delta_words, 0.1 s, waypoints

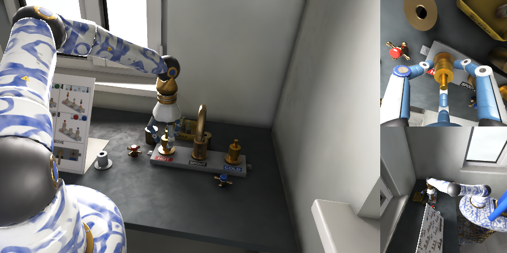R -50 498 718, 0 100 0, 98 0 -19, 46, tips 0 -31 147, 27 16 146, -26 16 147. Base. Camera 564, 3 52 85, 100 -6 0

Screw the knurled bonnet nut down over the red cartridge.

R right 1 ccw 27 open 1t500500500i501500500m500500500 B500500500
